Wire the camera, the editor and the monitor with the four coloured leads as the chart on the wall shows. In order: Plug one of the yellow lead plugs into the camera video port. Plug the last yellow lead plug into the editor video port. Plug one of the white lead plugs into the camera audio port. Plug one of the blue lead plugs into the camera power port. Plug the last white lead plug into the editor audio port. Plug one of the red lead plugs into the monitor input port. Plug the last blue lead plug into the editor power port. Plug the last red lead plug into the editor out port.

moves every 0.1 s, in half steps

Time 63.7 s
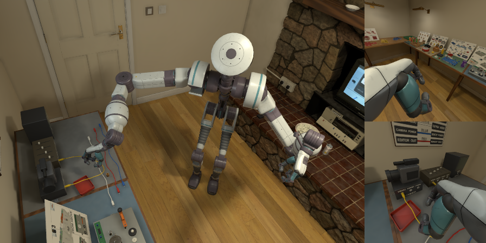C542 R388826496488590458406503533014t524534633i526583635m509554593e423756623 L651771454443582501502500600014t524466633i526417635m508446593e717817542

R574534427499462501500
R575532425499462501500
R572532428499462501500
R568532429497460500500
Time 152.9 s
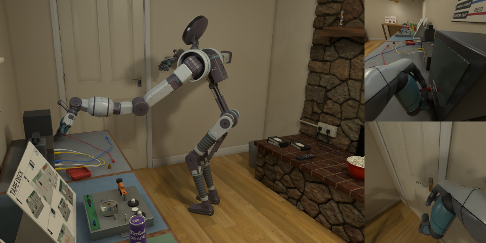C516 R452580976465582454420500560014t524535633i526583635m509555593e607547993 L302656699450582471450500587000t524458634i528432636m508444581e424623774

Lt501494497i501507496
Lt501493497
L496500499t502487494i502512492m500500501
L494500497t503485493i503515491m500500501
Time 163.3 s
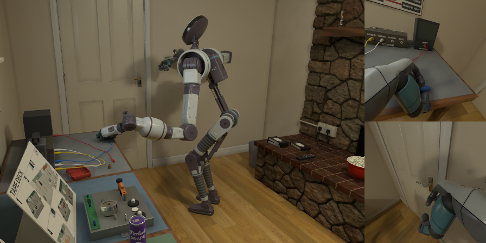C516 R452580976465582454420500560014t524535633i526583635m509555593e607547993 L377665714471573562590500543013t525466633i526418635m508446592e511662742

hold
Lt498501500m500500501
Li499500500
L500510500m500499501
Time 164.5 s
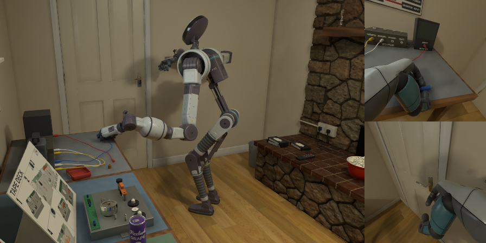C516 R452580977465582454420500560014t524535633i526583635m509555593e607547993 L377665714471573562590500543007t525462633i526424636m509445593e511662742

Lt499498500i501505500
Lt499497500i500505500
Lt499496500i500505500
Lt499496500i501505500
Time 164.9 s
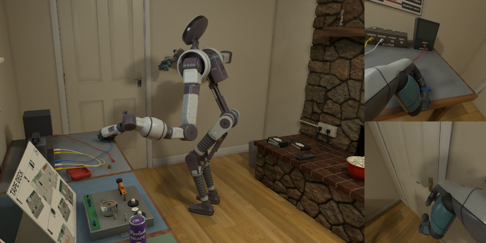C516 R452580977465582454420500560014t524535633i526583635m509555593e607547993 L377665714471573562590500543002t526460634i527430636m509445593e511662742

Lt499499499i501502499
Lt499496498i501504497m500501498
Lt499493497i501507496m500501496
Lt500492497i501508496
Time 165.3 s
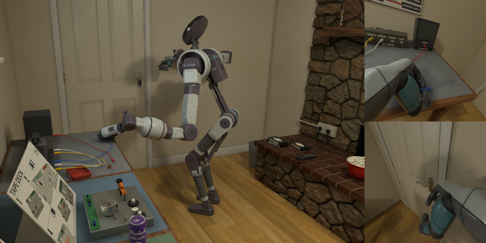C516 R452580977465582454420500560014t524535633i526583635m509555593e607547993 L376665714471573562590500543000t526459633i528432635m509446591e511662742

L500500500m500500496
L500496500m500500496
L500488500t499493497i501506497m500500496
L500480500t500495498i501504498m500500496
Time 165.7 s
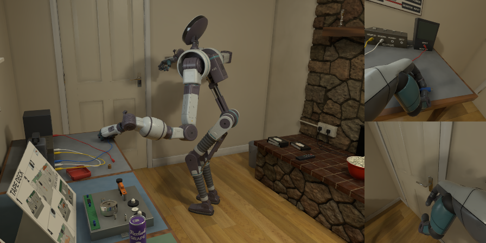C516 R452580976466582454420500560014t524535633i526583635m509555593e607547993 L376664714471573562590500543000t525459633i528432635m509446586e511662742

L501474499t500496499i501503499m500500496
L501470499m500500496
L500466500m500499497
L499468501m500499499
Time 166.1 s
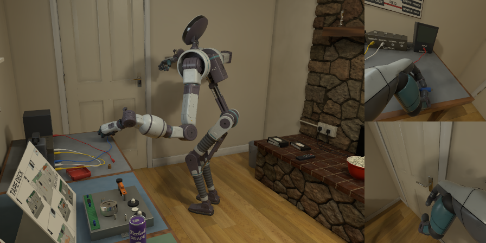C516 R452580976465582454420500560014t524535633i526583635m509555593e607547993 L377659714471573562590500543000t524459634i528432636m509446581e510661740

L500472500
L500480500
L500488500
L500496500
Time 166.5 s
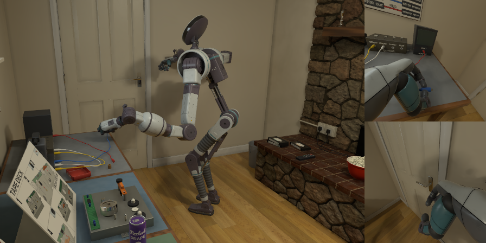C516 R452580976465582454420500560014t524535633i526583635m509555593e607547993 L377654714471573562590500543000t524459634i528432636m509445581e509660738

hold
hold
L491494492500492500500e489502509
L483488483500484500500e482504513
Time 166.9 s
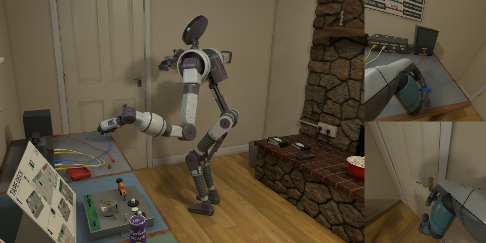C516 R452580976465582454420500560014t524535633i526583635m509555593e607547993 L376653713469573561589500546000t524459634i528432636m509445581e509660739

L473480476500476500500e476504516
L468478472500472500500e473504516
L467474471500470500500i500504498e468502519
L466474469500468500500t501495498m500500499
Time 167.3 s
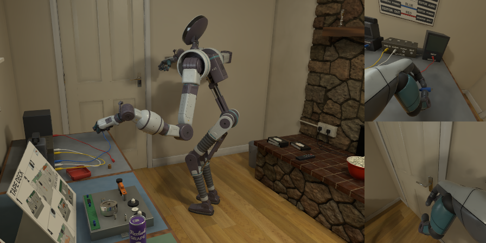C516 R452580976465582454420500560014t524535633i526583635m509555593e607547993 L369649707458573555579499561000t524459634i528432636m509445581e503661742

L466474469499468499500t501494497i501505497
L466476469497468500500i501506497m500500498
L466474469497468500500t501493497
L464474471500466500500t501492497i501507496
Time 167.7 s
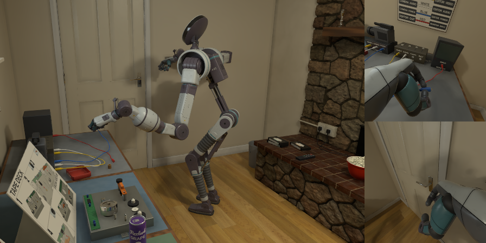C516 R452580976466582454420500560014t524535633i526583635m509555593e607546993 L363645701449573545566499575000t525459633i528432635m509445580e496661746

L464474471500466500500m500499499
L464476471499468499500
L463476470497468500500
L463476470497468500500
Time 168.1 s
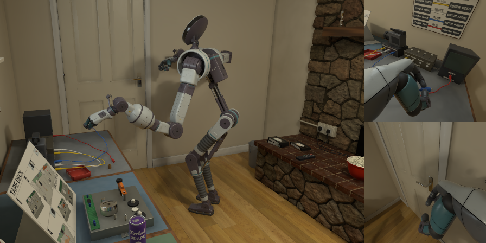C516 R452580976466582454420500560014t524535633i526583635m509555593e607546993 L355639694440573533548499588000t525458633i527432635m509444579e485660750

L467486468497466500500
L471498464494464500500
L475516457492462500500
L475526451489460503500
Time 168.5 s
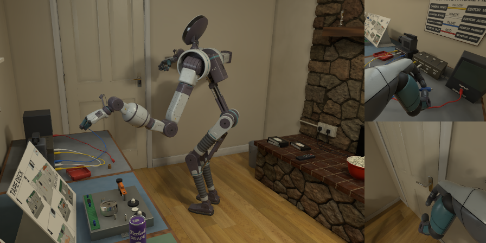C516 R452580976466582454420500560014t524535633i526583635m509555593e607546993 L349639686434573517526502596000t525458633i527432635m509444579e476658756

L475534445487458502500
L475536442486458500500
L475536442486458500500
L475536442486458500500
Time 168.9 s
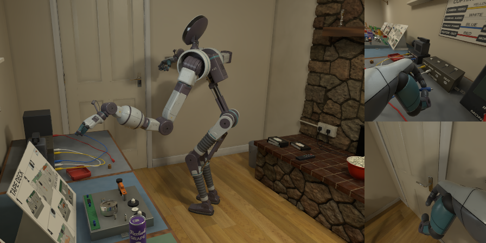C516 R452580976466582454420500560014t524535633i526583635m509555593e607546993 L343646672432573490496510599000t525458633i527432635m509444579e468656764

L472536443486458497500
L472534445486458497500
L475532451487460496500
L479528458489466497500
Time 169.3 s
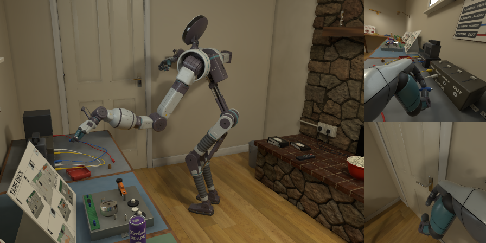C516 R452580976465582454420500560014t524535633i526583635m509555593e607546993 L339652662438572469473517595000t525458633i527432635m509444579e456650769

L484518468491474497500
L488512478494482497500
L494506489497490497500
Lt501495498i501505498
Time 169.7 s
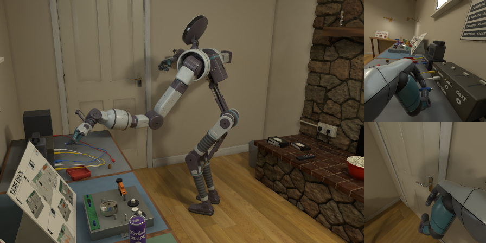C516 R452580976465582454420500560014t524535633i526583635m509555593e607546993 L336655656444571458461522589000t525458633i527432635m509444579e450646768

Lt500497499i500503499
Lm500501501
Lm500501502
Li501504498
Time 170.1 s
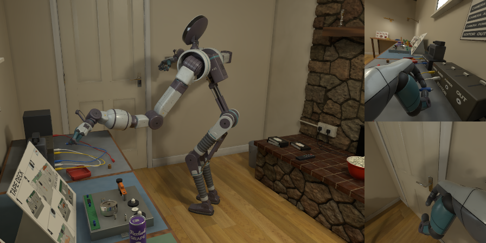C516 R452580976465582454420500560014t524535633i526583635m509555593e607546993 L337655656444571458461522589000t525459634i527432636m509445580e449646768

hold
hold
L486502492499494501500
L469504484497488503500
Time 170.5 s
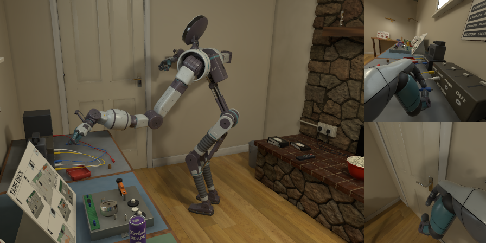C516 R453580976465582454420500560014t524535633i526583635m509555593e607546993 L335655655445571456458522588000t525459634i528432636m509445581e449645767

L459504480499486504500
L461506482500488503500
L469502484t501496498m500500501
L476502488
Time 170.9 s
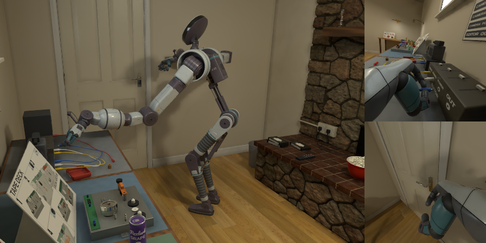C516 R452580976466582454420500560014t524535633i526583635m509555593e607546993 L328656651447570452452522585000t525459634i528432636m509445581e441638763

L480500489
L480500492500500500500
L484498493
L489500495
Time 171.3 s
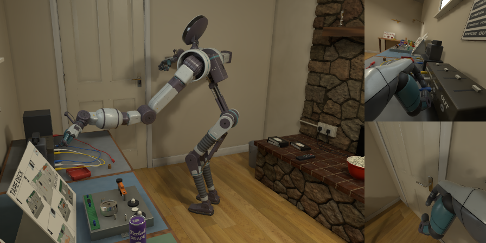C516 R452580976465582454420500560014t524535633i526583635m509555593e607546993 L324656650447570452452522585000t525459634i528432636m509445581e437634760

L490500496
L491500497
hold
L497500500
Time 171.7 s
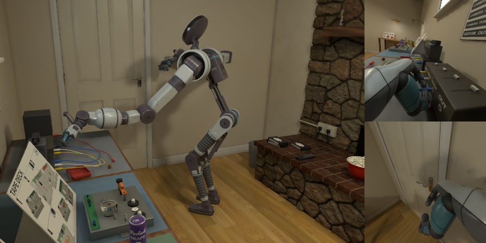C516 R452580976465582454420500560014t524535633i526583635m509555593e607546993 L323656649447570452452522585000t525459633i528432636m509445581e436633759

Lt501495498i501505497m500500499
Lm500500498
L499500499t501494498i501506497
Lt502491496i502509495
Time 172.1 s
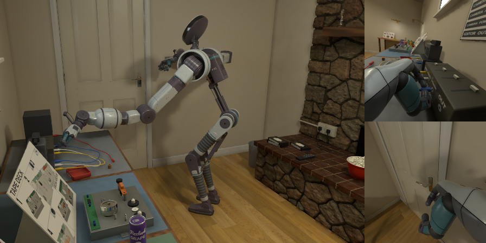C516 R452580976465582454420500560014t524535633i526583635m509555593e607546993 L323656649447570452452522585000t524459633i528432635m509445580e436633759

L496500496500498500500t503484492i503515491m500500501
L493500496t504479489i504519487
L491498497500498500500m500499500
L490500496500498500500t504479489i504520487
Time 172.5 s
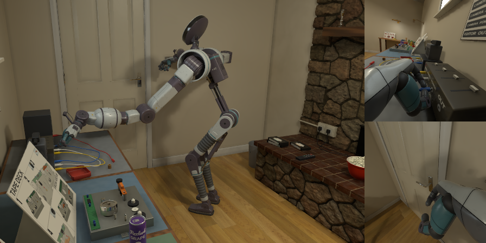C516 R453580977465582454420500560014t524535633i526583635m509555593e607546993 L323656650447570451451522584000t524458633i527432635m509444580e436632759

L487500496500496500500m500500498
L486502495
L486502495
L486502492
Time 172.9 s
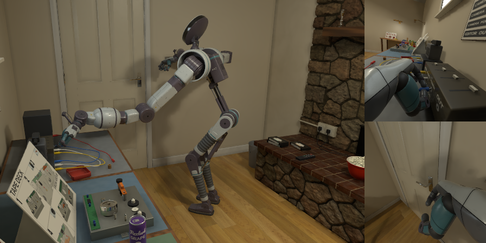C516 R453580977465582454420500560014t524535633i526583635m509555593e607546993 L322656649448570450450522584000t522457632i528432636m509445578e435631758

L487500490
L487498490t505480490
L489496495
L487494496
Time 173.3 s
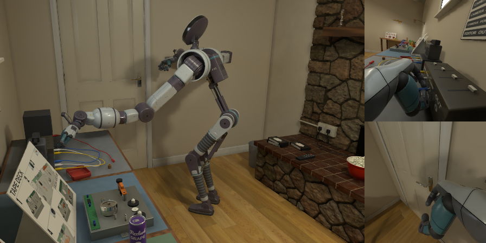C516 R452580976465582454420500560014t524535633i526583635m509555593e607546993 L321656649448570451450522584000t521457632i528432636m509445578e434630757

L489496497
L489498497
L487500496
L489500495
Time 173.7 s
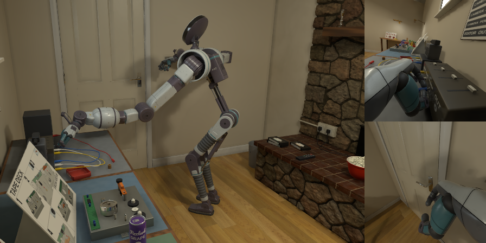C516 R453580976465582454420500560014t524535633i526583635m509555593e607546993 L320656649448570450450522584000t520457632i528432636m509445578e434629757

hold
L490498493
L489496495
hold
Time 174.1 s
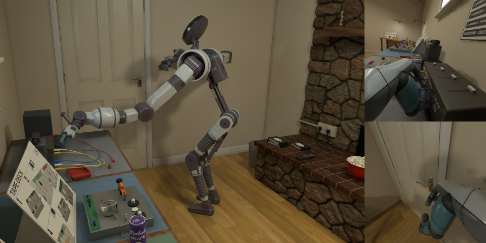C516 R453580977465582454420500560014t524535633i526583635m509555593e607546993 L320656648448569450450522584000t520457632i528432635m509445578e433629757

L489498497500500500500
hold
hold
L503496503
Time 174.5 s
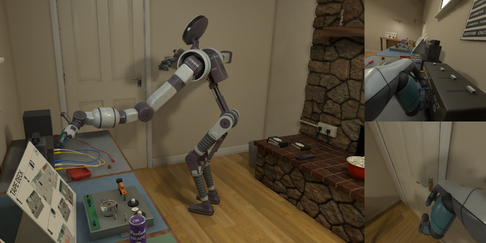C516 R453580976465582454420500560014t524535633i526583635m509555593e607546993 L320656648447569450450522584000t520457632i528432635m509445578e433629757

L517494508
L533494515
L543494519t505483492i502516490m500499499
L540492516t505487495i502513493m500499498
